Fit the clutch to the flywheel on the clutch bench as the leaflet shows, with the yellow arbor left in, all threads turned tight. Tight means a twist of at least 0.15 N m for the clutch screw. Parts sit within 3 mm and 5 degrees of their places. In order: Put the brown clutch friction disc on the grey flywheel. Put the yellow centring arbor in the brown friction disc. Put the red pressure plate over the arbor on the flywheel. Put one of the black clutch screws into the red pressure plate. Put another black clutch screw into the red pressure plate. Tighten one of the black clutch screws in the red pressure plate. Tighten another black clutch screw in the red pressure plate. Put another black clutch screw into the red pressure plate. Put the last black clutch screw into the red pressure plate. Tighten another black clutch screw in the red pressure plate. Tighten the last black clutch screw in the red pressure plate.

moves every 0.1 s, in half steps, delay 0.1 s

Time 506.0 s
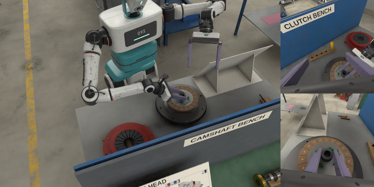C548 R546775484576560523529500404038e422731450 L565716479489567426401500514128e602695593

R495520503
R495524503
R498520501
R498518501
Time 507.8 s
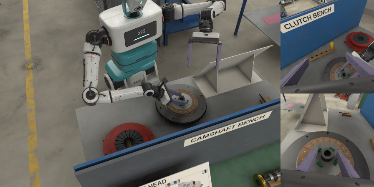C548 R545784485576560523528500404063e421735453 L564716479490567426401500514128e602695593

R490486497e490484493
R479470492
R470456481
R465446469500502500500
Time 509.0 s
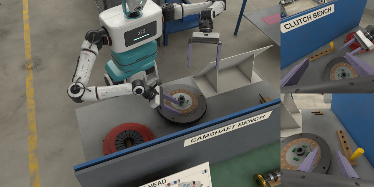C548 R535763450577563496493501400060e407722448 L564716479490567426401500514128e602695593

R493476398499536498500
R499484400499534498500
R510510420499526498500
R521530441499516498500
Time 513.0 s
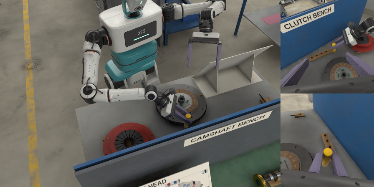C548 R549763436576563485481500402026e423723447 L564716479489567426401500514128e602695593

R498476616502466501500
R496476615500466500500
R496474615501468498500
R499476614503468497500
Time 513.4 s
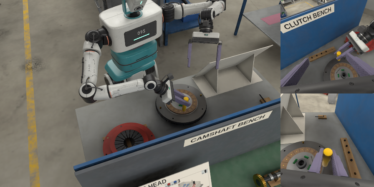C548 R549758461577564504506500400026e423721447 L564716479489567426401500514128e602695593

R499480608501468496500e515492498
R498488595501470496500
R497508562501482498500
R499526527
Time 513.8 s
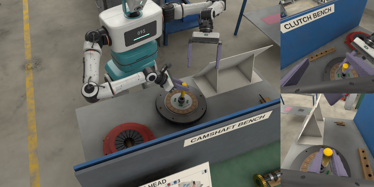C548 R549755484576561522527500404026e426720446 L564716479490567426401500514128e602695593

R500522506
hold
hold
hold
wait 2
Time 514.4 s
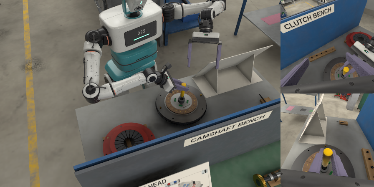C548 R548758485576562522528500404026e426722447 L564716479490567426401500514128e602695593

R501498498
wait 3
R498510499
R496522501
R496534499
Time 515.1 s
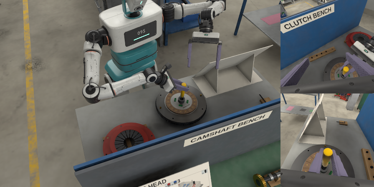C548 R548759485576562522528500404026e426723447 L564716479490567426401500514128e602695593

R498538499
R500534500
R499530502
R499526502
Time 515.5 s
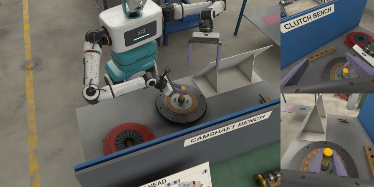C548 R548766485576561522528500404026e425727449 L564716479490567426401500514128e602695593

R500524500
R501520498
R498518499
R498518499
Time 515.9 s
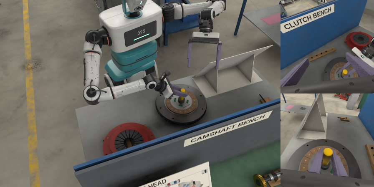C548 R548771485576561523528500404026e425729450 L564715479490567426401500514128e602694593

hold
hold
R498504499500500500534
hold
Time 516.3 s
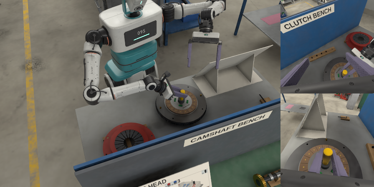C548 R548773485576561522528500404026e424730450 L564716479490567426401500514128e602695593

hold
hold
R502498501
hold
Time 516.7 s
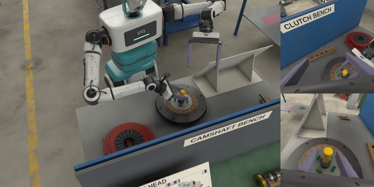C548 R548773485576561522528500404060e424730450 L564716479490567426401500514128e602695593

R495490496
R481476493
R465464486501500502500 L496502493501500502500
R449454475e450458486 L488508478505498505500
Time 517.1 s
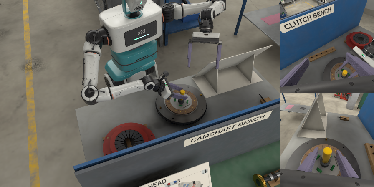C548 R545770484576561523528501404060e422729450 L564716479489567426401500514128e602695593

R437456459509504507503 L477516458507494510496
R427466442517510513500 L466522438510492515500
R422476432520514516506 L457528425513490520492
R421482428520514516500 L452532420513488520500
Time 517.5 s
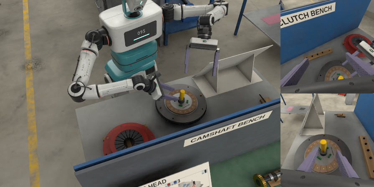C548 R530761474573564524522510403060e409720448 L558720469486571431401489509128e603694581

R421488426520514518509 L450534419515488521488
R421492426520516518500 L447536423514486523500
R421496426522516519504 L442540427516486523497e467500410
R419498425521518521500 L438544434517486521500e462502414
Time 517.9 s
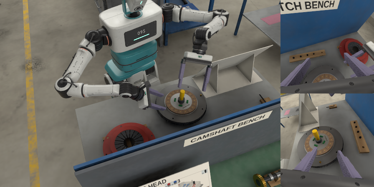C548 R512759457567570526508528404073e394714451 L546728451480576438404472497113e598696558

R420500423521520521503e470476510 L433548442517486519496
R420500423519520520500 L428554453517484521500
R419502425517518519503 L425558462517484519496
R419506425517518521500 L423564472519484520500
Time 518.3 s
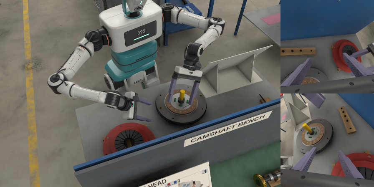C548 R494758441560575528489542410079e386710453 L531739439474581447411459482105e589697540

R420506423517520521503 L422564482520484518496
R420508423517522521500 L422566490518486518500
R419510425517522521503 L421566492516486517497
R421516426517520521500 L421568494518484516500
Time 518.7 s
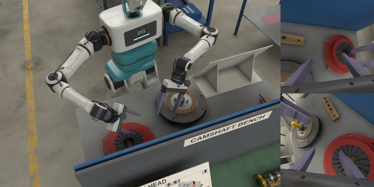C548 R476760424553579530469551420085e384708454 L513754436468584456420451465098e579703528

R421522426515520521503 L423566495519484514496
R421528426511520520500 L423566495519486514500
R423534426510520522503 L435570496517488513500
R427540427510520522500 L453574497512490508500
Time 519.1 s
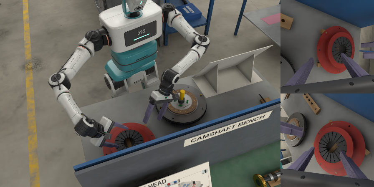C548 R458764408546583532449554433091e389708452 L496769435463586465431450449094e567710520

R435550436511518520500 L475566499505494504500
R448564450508514517500 L490548499
R468566468503510511500 L498528499
R487556486 L500512500
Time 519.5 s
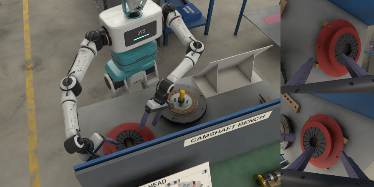C548 R445776396540585534435552444091e403710447 L491781434462587467434450444094e560718518

R497536495497500503503
R501516498
hold
hold
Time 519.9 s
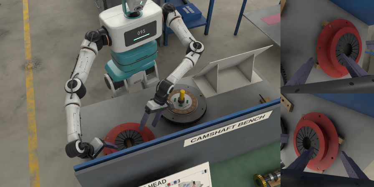C548 R444782395538586533434550445092e408712446 L491782434462586467434450444094e560718518

hold
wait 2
R503514503 L497514497
R507528506 L491528493
R509534507 L488534492
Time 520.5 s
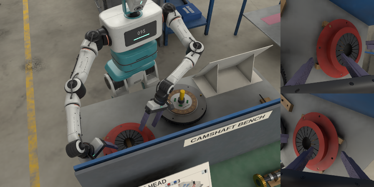C548 R444783395538587532434550444094e408713446 L491783434462586467434450444094e560719518

R508530509 L488530490
R508526509 L490526491
R509522507 L493522494500500500500
R505512504 L495512496
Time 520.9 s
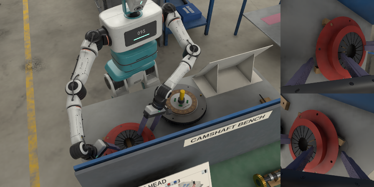C548 R446790397538587532434550444094e407716447 L489790432462587467434450444094e555722517

hold
hold
R500500500500500500471 L500500500500500500471
hold
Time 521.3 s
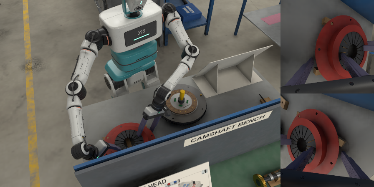C548 R447792397538587532434550444094e407717447 L488792432462587468434450444094e554723516

hold
hold
hold
hold
hold
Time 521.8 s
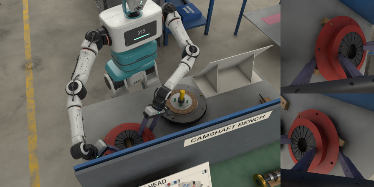C548 R446791397539586532434551445076e407717447 L488791432461586467434449445076e555723517

hold
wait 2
R509492507502500499500 L495492495500500500500
R514476510505500497500 L488476490499500502500
R516456511 L489456488
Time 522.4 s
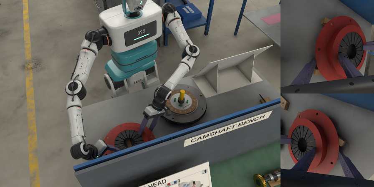C548 R446791397539586532434551445076e407717447 L488791432461586467434449445076e555723517

R518432511 L488432492
R530410519500494494500 L496408505496496501500
R546400528502492494500e477456500 L507400519495492503500
R564398537502488494500e488460499 L524398532495490503500
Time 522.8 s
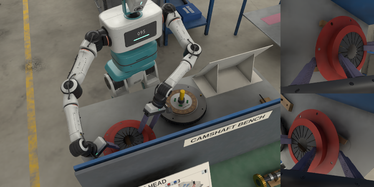C548 R447782398538586533433550445076e402713448 L489782433461586468434449444077e558719517

R578402547502486494500 L534400543497488503500
R585406553502486492500 L538404548497488503500
R586410556502484492500 L540408551497488503500
R591420559502484492500 L544418556495488503500
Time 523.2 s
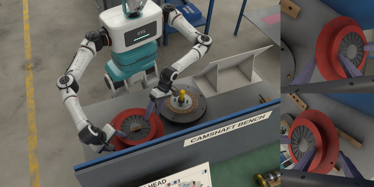C548 R460765405535586536437550441076e400706447 L498765443464586464439449439076e572710524

R596432565502484492500 L550430560495488503500
R592448564504486495500 L549448555497490503500
R582460556504488495500 L541460547497492503500
R565472548502490492500 L528472533495494503500
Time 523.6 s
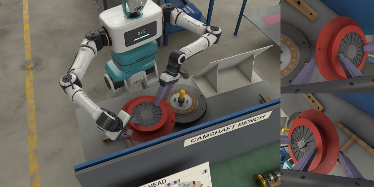C548 R476755415531586539443550435076e406703445 L511755457468586461445449433076e586705536

R548476536502492492500 L515476519
R530478525 L501478504496500501500
hold
hold
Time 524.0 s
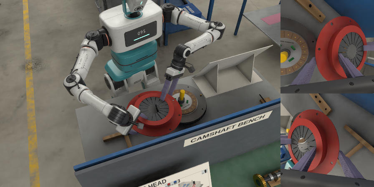C548 R485754420530586540446550433076e410703445 L518754463469586460448450431076e591705543

L490480493495502503500
L490480493
B500500501
B498500508
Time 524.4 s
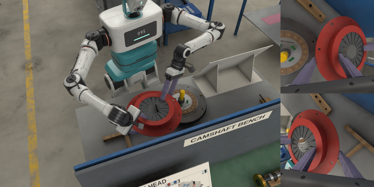C548 R485754420530586541446551433076e410703445 L518754463469586460448450431076e591705543

B495500521
R516476517 B492500536
R518476518 L493478496 B489500549
R518478518 B487499559
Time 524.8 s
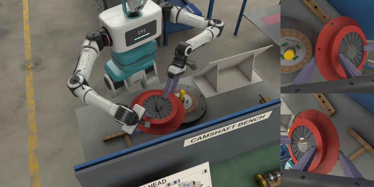C548 R492754423528586542450551430076e416703443 L522754468472586458452450428076e591705552

B485499566
R512478518 B484499569
B484499570
B485499567
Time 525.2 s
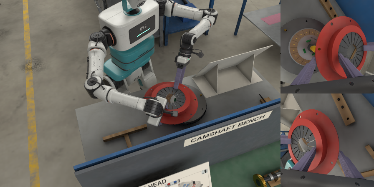C548 R516754436519586547465551421076e437703440 L537754486480586454468450420076e587705582

R510478517 B487499561
B489499552
B491499541
B494500527
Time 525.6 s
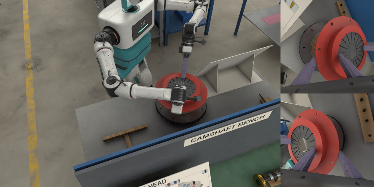C548 R535754453509586550481551416076e458703442 L547754506490586451483450415076e578705610

R503478518 B497500512
R502478515 L492480483
hold
hold
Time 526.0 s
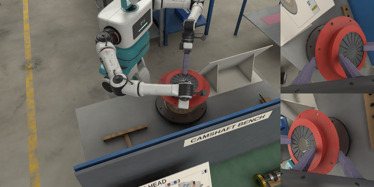C548 R540754457507586550485550415076e462703443 L548754511492586450487450415076e574705616

hold
R505496520 L494496486
R501516517505500495500 L492516483
R499536516 L492538483
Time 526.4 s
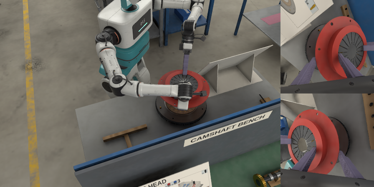C548 R539755457507586550485550415076e462704442 L548755510492586450487450415076e574705616

R503546518 L494548484
R505552520 L496554486
R507550521 L496550486496502499500
R507536521 L496536486
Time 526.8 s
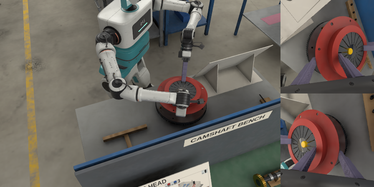C548 R538769456508586550484550415076e460709443 L548769510491586450487449415076e573713616

R507518521 L496518486
R507498521 L496498486
hold
hold
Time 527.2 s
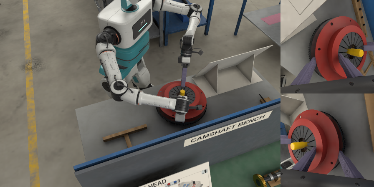C548 R538779457508586550484551415076e460713443 L548779510491586450486450415076e572718617

R509486521505496497500 L493486488494500498500
R509496521505494497500 L493496490494498498500
R508500523 L493500490
R507498521 L496498486
